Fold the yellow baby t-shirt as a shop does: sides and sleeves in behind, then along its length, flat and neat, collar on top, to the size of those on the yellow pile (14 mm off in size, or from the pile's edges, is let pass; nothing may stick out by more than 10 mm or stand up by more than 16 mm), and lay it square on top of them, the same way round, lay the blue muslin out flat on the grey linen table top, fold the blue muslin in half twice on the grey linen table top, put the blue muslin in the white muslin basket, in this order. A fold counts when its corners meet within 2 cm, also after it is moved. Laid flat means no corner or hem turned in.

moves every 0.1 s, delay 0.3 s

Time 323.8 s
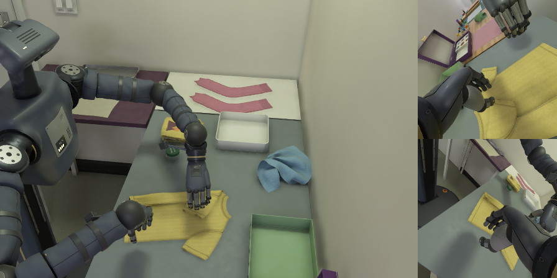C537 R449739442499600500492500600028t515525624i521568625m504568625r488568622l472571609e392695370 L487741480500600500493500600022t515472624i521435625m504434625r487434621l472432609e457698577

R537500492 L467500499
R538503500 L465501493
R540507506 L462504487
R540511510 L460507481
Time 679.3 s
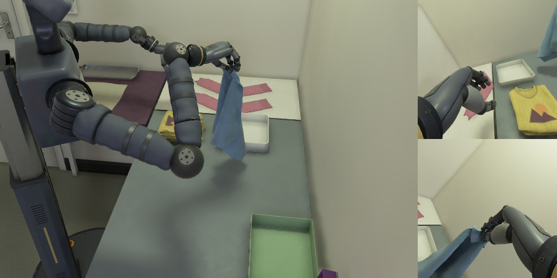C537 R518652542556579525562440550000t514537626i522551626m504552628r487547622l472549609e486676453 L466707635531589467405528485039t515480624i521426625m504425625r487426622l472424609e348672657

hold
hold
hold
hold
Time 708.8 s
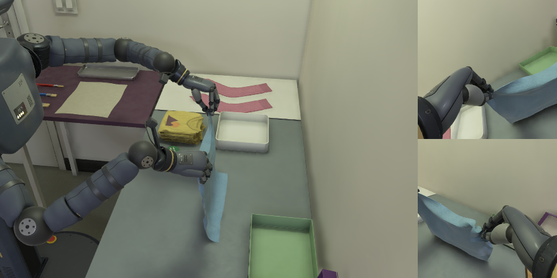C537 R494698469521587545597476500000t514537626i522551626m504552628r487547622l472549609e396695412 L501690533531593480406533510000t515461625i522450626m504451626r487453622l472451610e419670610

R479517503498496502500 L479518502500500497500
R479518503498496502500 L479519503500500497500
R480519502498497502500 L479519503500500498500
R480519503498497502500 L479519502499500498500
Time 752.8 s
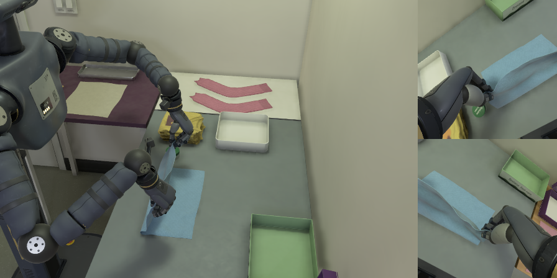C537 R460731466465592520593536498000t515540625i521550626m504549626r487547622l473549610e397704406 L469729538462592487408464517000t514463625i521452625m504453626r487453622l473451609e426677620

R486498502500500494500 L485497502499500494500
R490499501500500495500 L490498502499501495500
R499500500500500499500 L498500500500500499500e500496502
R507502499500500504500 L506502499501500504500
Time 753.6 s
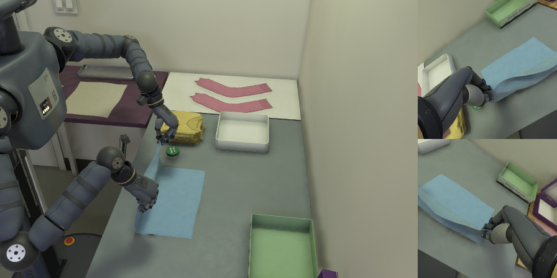C537 R451729467477595520597524498000t515540625i521550626m504549626r487547622l473549610e388705402 L459726539473595485405476519000t514463625i521452625m504453626r487453622l473451609e420675627

R517507499501501506500 L518506498501500507500
R518510498501501507500 L519508498501499508500
R518512498500500508500 L520510497502499508500
R518513498500500508500 L520512497502500508500
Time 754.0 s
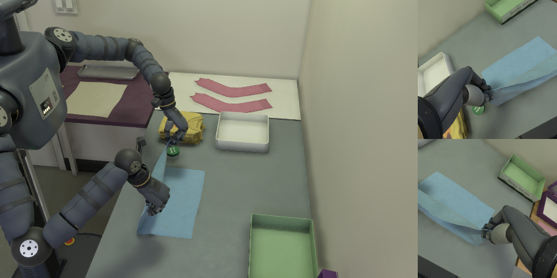C537 R458731466468592520594533497000t515540625i521550626m504549626r487547622l473549610e395705405 L467728538465593486407468518000t514463625i521452625m504453626r487453622l473451609e425676622

R517513498500501508500 L519513498501500508500
R516513498500501508500 L518514498501499508500
R515513498500501508500 L517515498502499508500
R515514498500500508500 L516516498502500508500
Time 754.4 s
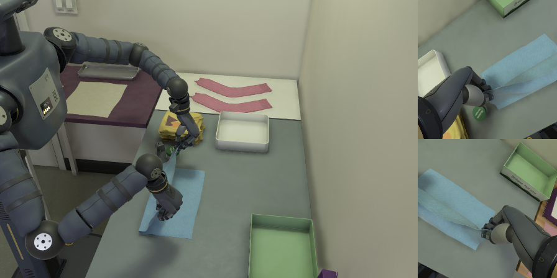C537 R466736466457588521590545497000t515540625i521551626m504549626r487547622l473549610e402704410 L475732537453588488412455516000t514463625i521452625m504453626r487453622l473451609e431678615

R514515499501500508500 L516517498502500507500
R512515499500501508500 L515517499502499507500
R511514499500501508500 L513517499502499508500
R510514499500500508500 L511518499502500507500
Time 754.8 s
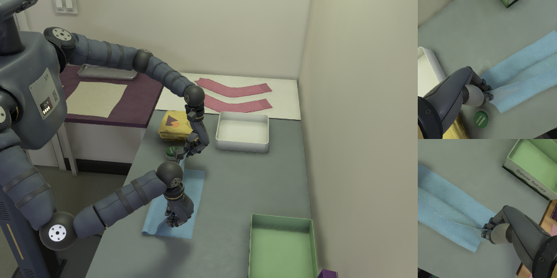C537 R472741465446581522583556497000t515540625i521551626m504549626r487547622l473549610e409703416 L483738536442581490419444515000t514463625i521452625m504453626r487453622l473451609e436680605

R509515499500500507500 L509518498501500506500
R508514499500501505500 L507518499501499506500
R505512499500501503500 L504515500501500504500
R503509499500500502500 L502512500501500502500
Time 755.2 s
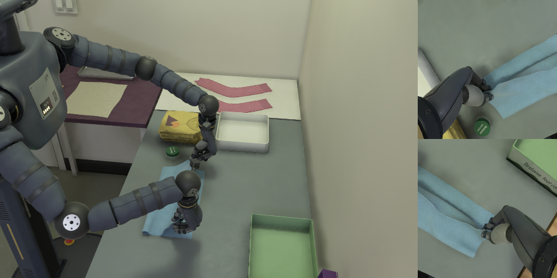C537 R477748465436573523575566496000t515540625i521551626m504549626r487547622l473549610e416700423 L488746536433574491426434513000t514463625i521452625m504453626r487453622l473451609e441683595

R501506500 L500509500
R500504501 L500506500
R500502500499500500500 L500502500500500500500
L500500499
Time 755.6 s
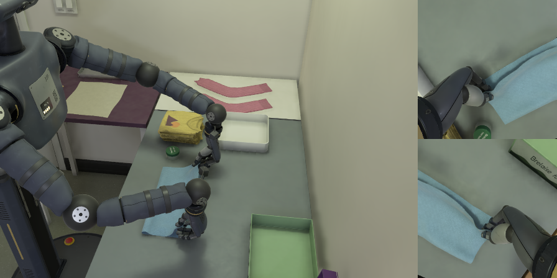C537 R480753464431569524570571496000t515540625i521551626m504549626r487547622l473549610e420699427 L490753536428569492430429512000t514463625i521452625m504453626r487453622l473451609e443684587

hold
hold
hold
hold
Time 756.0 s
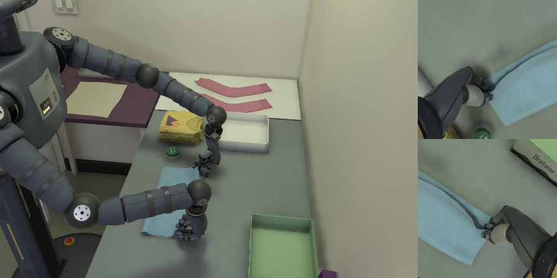C537 R480754464431569523570571496000t515540625i521551626m504549626r487547622l473549610e420699428 L490754536428569492431429511000t514463625i521452625m504453626r487453622l473451609e443685586

R499500500501500501500t502519493i499489496 L499499501t503480493r500499500l499499500
R498499500t501510496i500496499m500502499r500506500l499505500 L498499501500500501500t502488496i500502499m500498499r500494501l498494501
Rt500496498i501510501m499512500r500513500l497517501 L498499500t501502498i500489501m500488500r499486501l497486501
R499499500t500487499i501515500m500517501r499517501l500516500 L498499500t501510499i500482501m500485500r500483501l500483500
Rt501486499i500517499m500514500r500511500l500512500 L498499500t502513499i499482499m500482500r501489499
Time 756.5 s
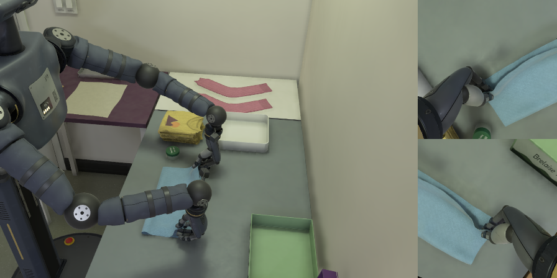C537 R479754464431568523569572496000t515540625i520551626m504549626r487547622l473549610e420699428 L490754536428569492431429511000t514463625i521452625m504453626r487453622l472451609e443685586

R501498500i500511498m500508500r500509500l501506499 L499499500t501510500i500489499m500490499r501491499l501492499
R502498499t500496500i500505499l501505499 L501498500m500495500l501496500
R503498499m500501500 L503498500l501497500
R505498499500500499500 L504498500500500499500
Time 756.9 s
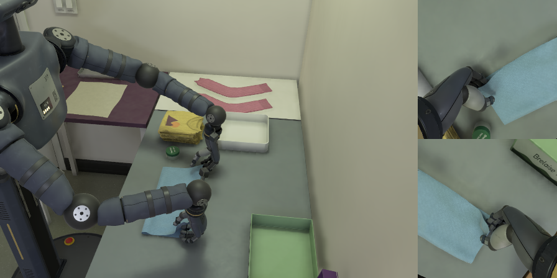C537 R479754464431568523569572496022t515528624i521565626m504566626r487563622l472566610e420699428 L489754536427568492431428511022t515472624i521434625m504435625r488436622l472434610e443685587

R507498499500500498500 L505498499500500498500
R509499499500500497500 L507499499500500497500
R510500499499500497500 L509500499
R511500499499500498500 L510500499500500498500
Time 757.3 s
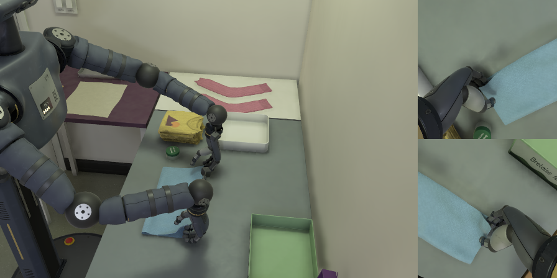C537 R481753464431569523570571496026t515526624i521568625m504567625r487568622l473570609e421698428 L491753536428569492430429511027t516474624i521432625m504432626r488432621l473430609e443685586

R512500499500500498500 L511500499500500497500
R513499499500500497500 L511499499500500496500
R512499499499500495500 L511498498499500496500
R512497499499500494500 L510498499499500495500e502495501
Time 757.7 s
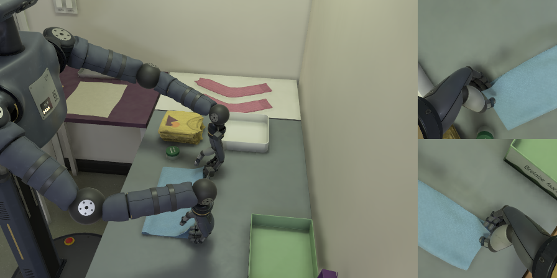C537 R486753463434571523573569496026t515526624i521568625m504567625r487568622l473570609e423696430 L495753535431571492428431511027t516474624i521432625m504432626r488432621l473430609e444684584

R510496498499500493500 L509497499499500493500
R508494499499500491500 L507494500499500491500
R504492500499500490500 L504491500499500489500
R501488500499501488500 L501487500499500488500
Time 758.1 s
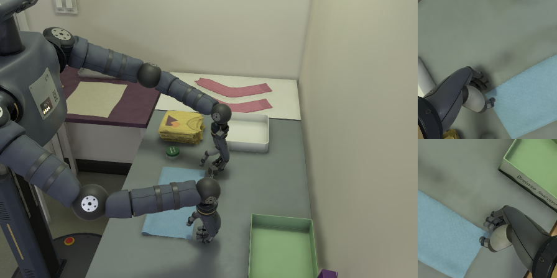C537 R492752463439576522577563495026t515526624i521568625m504567625r487568622l473570609e425694432 L500752535436576491423437512027t516474624i521432625m504432626r488432621l473430609e445682582

R498486500499501487500 L498485500499500487500
R496484500499500486500 L496484500498500487500
R494484500499500487500e483506479 L494485501498500487500
R493486501499500488500 L493486501498500488500
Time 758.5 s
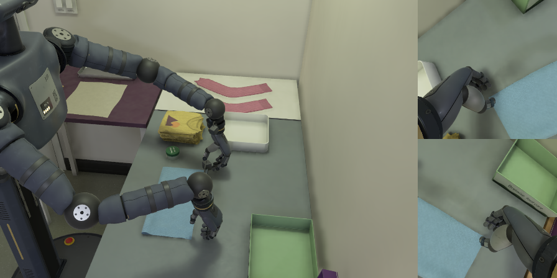C537 R494748463453586521587549494026t515526624i521568625m504567625r487568622l473570609e421697426 L502748534450586490414451513027t516474624i521432625m504432626r488432621l473430609e443682590

R493490501499500490500 L493489501499500489500
R496494500499500494500 L496494500499500494500
hold
L501501500500500500500
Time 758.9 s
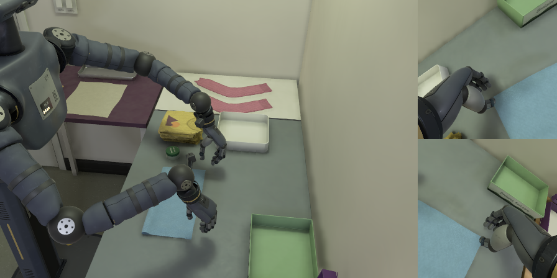C537 R492742463471594519595531493026t515526624i521568625m504567625r487568622l473570609e413700418 L500742535468594488406470514027t516474624i521432625m504432626r488432621l473430609e438681602

hold
hold
hold
hold
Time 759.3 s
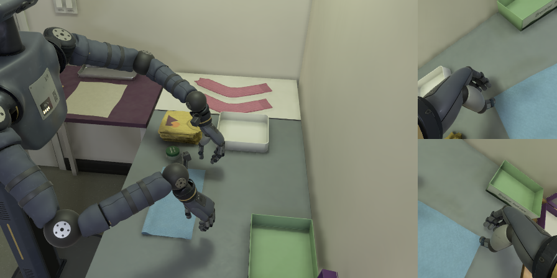C537 R492741463474595519596527493026t515526624i521568625m504567625r487568622l473570609e411701416 L500741535471595487405473514027t516474624i521432625m504432626r488432621l473430609e437681605

R499500501500501499500 L499499499500502500500
R497500502500502499500 L497500498500504499500
R494500503499504499500 L495500497500506498500
R492500505498505498500 L493500496500509497500
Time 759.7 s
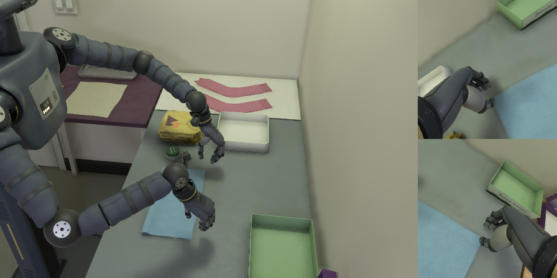C537 R492741463474595519596527493026t515526624i521568625m504567625r487568622l473570609e411701416 L500741535471595488405473514027t516474624i521432625m504432626r488432621l473430609e437681605

R491502506497506497500 L491501495499512497500
R490503506497507497500 L490502495499513496500
R490503506497507498500 L490502495499513496500
R490503506497507498500 L490503495499514497500
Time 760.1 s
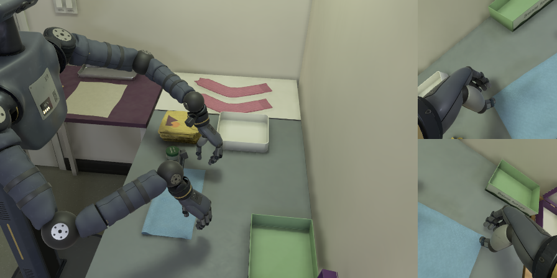C537 R489741464478596518596524486026t515526624i521568625m504567625r487568622l473570609e409702416 L498741533473596491406476525027t516474624i521432625m504432626r488432621l473430609e436681606

R490504506498508497500 L489503495500514497500e498498504
R490505506498508497500 L489504495500513496500e498497505
R490505506497507497500 L489504495499513496500
R490506506497507497500 L489505496499513496500
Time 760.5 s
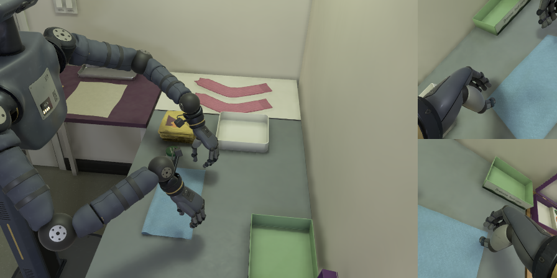C537 R485743467484597516595520474026t515526624i521568625m504567625r487568622l473570609e406705417 L493743531477597495413481545027t516474624i521432625m504432626r488432621l473430609e434682608

R490506506497507497500 L489505496499513496500
R490507506497507498500 L489506496500514497500
R490507505498507498500 L489506496500514497500
R490507505498507497500 L488507496499513496500
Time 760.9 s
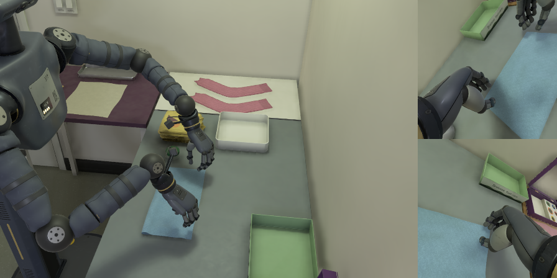C537 R481745469491599514592514463026t515526624i521568625m504567625r487568622l473570609e403709418 L489745529483598499422487562027t516474624i521432625m504432626r488432621l473430609e433681610

R490507505497507497500 L488507496499513496500
R490508506497507497500 L488508496499513497500
R490511506497506498500 L488510497498513497500
R491513506496505498500 L488513498498513496500
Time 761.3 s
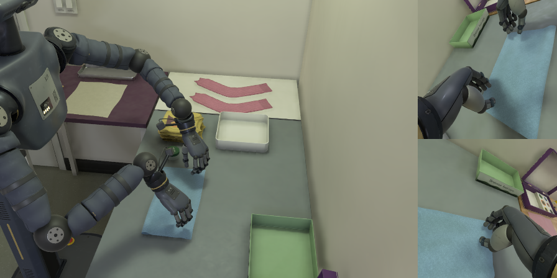C537 R477748472496599511588508453026t515526624i521568625m504567625r487568622l473570609e400712421 L484748527488599501437492577027t516474624i521432625m504432626r488432621l473430609e432682611

R491514505496504498500 L489515498498512496500
R492513504497504499500 L490515498498510497500
R494511503498503499500e498502503 L492512498498508498500
R497507502499502499500 L495508499499505499500
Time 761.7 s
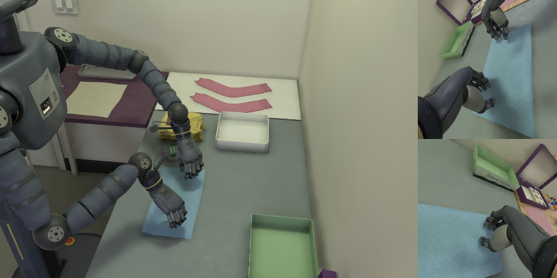C537 R473754474501600506583502445026t515526624i521568625m504567625r487568622l473570609e397716425 L479753526494600501453497588027t516474624i521432625m504432626r488432621l473430609e430684612

R499503500 L498504499499502499500
hold
hold
hold
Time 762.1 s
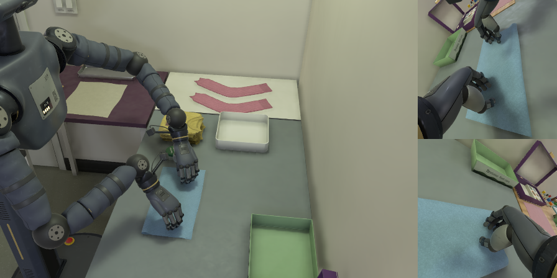C537 R470758475503600503581500441026t515526624i521568625m504567625r487568622l473570609e396717427 L476757525497600499462500593027t516474624i521432625m504432626r488432621l473430609e428686612

hold
R500500500
R500501500 L500501500
R500502500
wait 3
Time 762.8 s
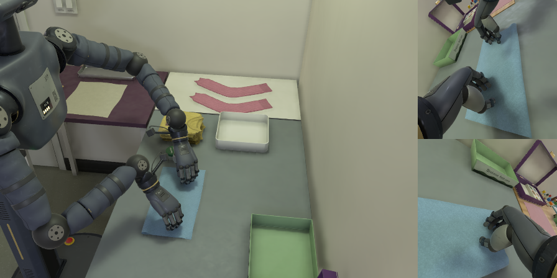C537 R470758475502600503581500441026t515526624i521568625m504567625r487568622l473570609e396717427 L476758525497600498462500593027t516474624i521432625m504432626r488432621l473430609e428686612

R500500500500499500500 L499500500
R502501500500498500500 L498500500500498500500
R505501499500495500500 L495500501500495500500
R507501499500492500500 L492500500500492500500
R508502499500490500500 L490501499500490500500
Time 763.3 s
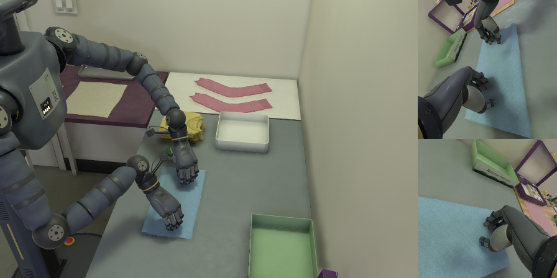C537 R471758475502600503582500442026t515526624i521568625m504567625r487568622l473570609e395717427 L476758525497600498462500592027t516474624i521432625m504432626r488432621l473430609e428686612

R509501500500488500500 L489501499500488500500
R510501500500487500500 L488501499500487500500
R511501500500487500500m500502500 L488500499500487500500
R511501501500487500500m500502501 L488500498500487500500
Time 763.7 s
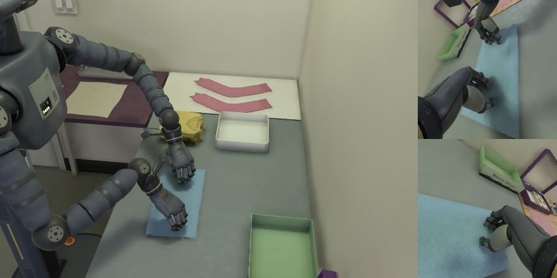C537 R474759475502600503588500453026t515526624i521568625m504566625r487568622l473570609e396716425 L472758525497600498450500587027t516474624i521432625m504432626r488432621l473430609e425688614

R510501501501487500500t500500501 L489501497500487500500
R510501502501488500500 L488501496500488501500
R509501503500488500500m500502501 L488500495501488501500t500497500i500501500m500502499r500505500l500505500
R509502503500488500500t500501500 L489500495501488500500t500491499i500504500m500503499
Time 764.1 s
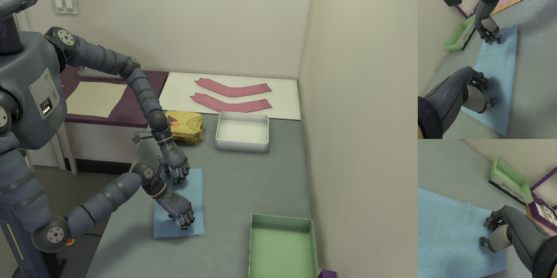C537 R478759475501600503596500472026t515526624i521568625m504567625r487568622l473570609e399713421 L467758524498600497434501575027t516474624i521432625m504432626r488432621l473430609e420692615

R508502503500489500500 L490501496500489500500t501487497i500506499m500504499r500505500l500505500
R506502502500491500500 L492501497500491500500t499503500i500499500m500499500r500497500l500497500
R504502502500494500500 L495501497500494500500t499507502
R502502501500497500500t500501499 L498501498500497500500m500497501
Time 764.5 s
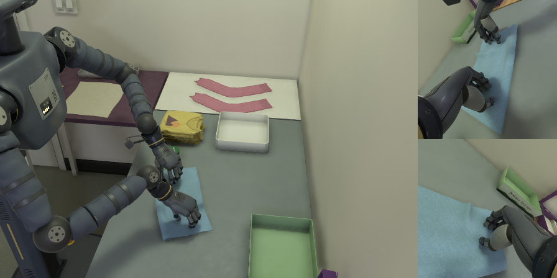C537 R482758477500600504599500490027t515526625i521568625m504567625r487568622l473570609e401710419 L462758522498600497421500561019t516469623i521435625m504435625r488436621l473434609e415698614

R501502501 Lr500498500
Lt500502500l500499500
Rm499503501 L499501500500500500500
Lt500503500
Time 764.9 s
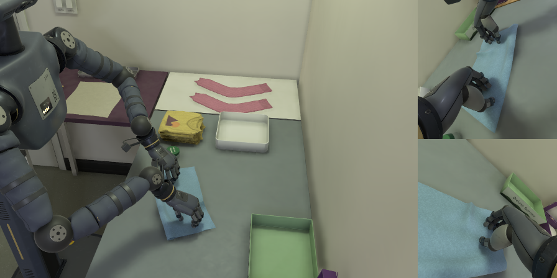C537 R484758477500600504600500498026t515527624i521568625m504567625r487568622l473570609e402709418 L460759522498600497416500555024t515472624i521433625m504433625r488433622l472431609e413702612

hold
Lt500503500m500498500
hold
Rm500503501
R500501500500499500500 L499500500500499500500m500499501
R501502500500498500500t500500501m501503501 L498501499500497500500
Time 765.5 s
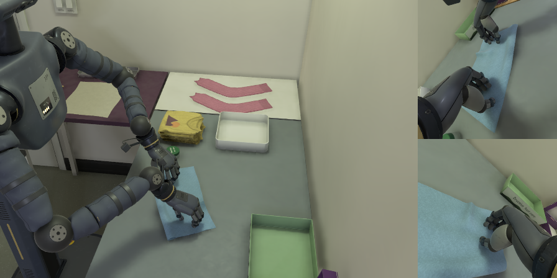C537 R484758477500600504600500498026t515527624i521568625m503567625r487568622l473570609e403709418 L459759522498600497416500555026t515474624i521433625m504433625r488432622l472430609e412702612

R502502501500497501500 L495501497500495500500t501501501
R503502502500496501500 L492501496500493500500t501500501
R504503504500494500500m500502501 L491501495500490500500
R505502505501493500500 L490501494500488500500
R505502505501493500500t500500499 L489501493500488500500
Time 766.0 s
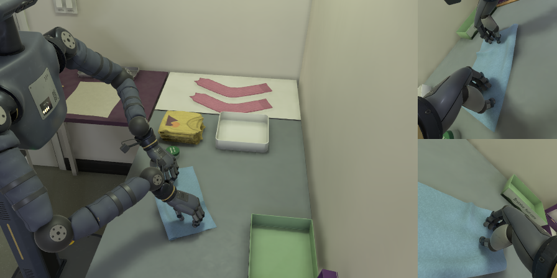C537 R485758477500600504600500501026t515526625i521568625m504568625r487568622l473570609e403708417 L458759521499600497414500551027t515475624i521433625m504432625r488432622l472430609e411703611

R505503505500493500500m500501501 L490501493501488501500
R504502506500492500500 L490501493501488501500
R504502506500492500500 L490502493500488500500m501500500
R504502506500493500500 L491501492500488500500t500500499
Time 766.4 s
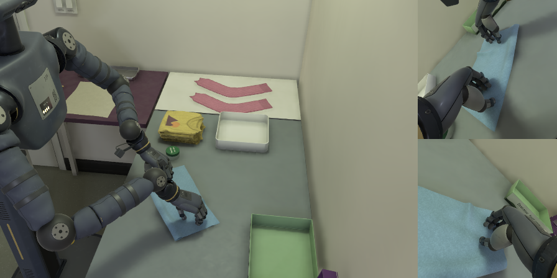C537 R487758479500600504599500511026t515526625i521568625m504568625r487568622l473570609e405707417 L454758519499600496407501536026t515474625i521433625m504432625r488432622l472430609e408709607

R504502507500493501500 L491501492500488500500
R504502508500492501500 L492502492500488500500
R504502508500490500500 L492501492500488500500
R504502509501489500500m500503501 L493501492500489500500
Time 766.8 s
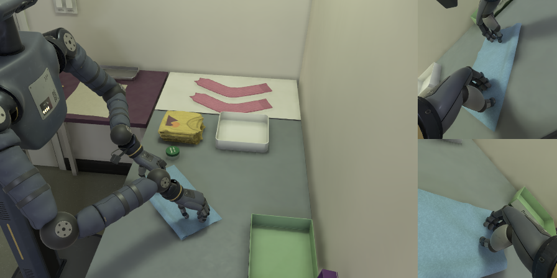C537 R488758482500600504598499522026t515526624i521568625m504567625r487568622l473570609e407705418 L449758515499600497402500519026t515474625i521433625m505432625r488432622l472430609e404715600

R503502509501489501500 L494502491501489500500m499500501
R503502510500489501500t500500501 L494501491501489500500
R503502510500489500500 L494502491500489501500t500500501
R503502511500489500500 L495502492500489501500
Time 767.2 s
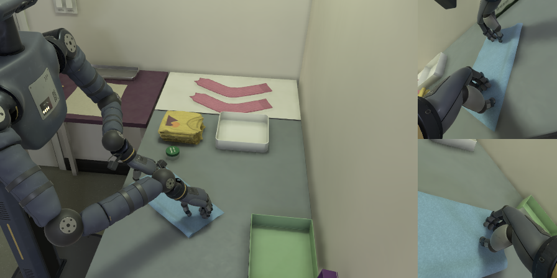C537 R490758485499600504593499536026t515526624i521568625m504567625r487568622l473570609e410703419 L446759512500600496400500501026t515474624i521433625m505432625r488432622l472430609e400720592

R502502511500489501500t501501500 L496502492500490500500
R502503511500489501500 L496502491500490500500
R502503511500489500500 L496501491500489501500
R501502511500489500500 L497502491500489501500
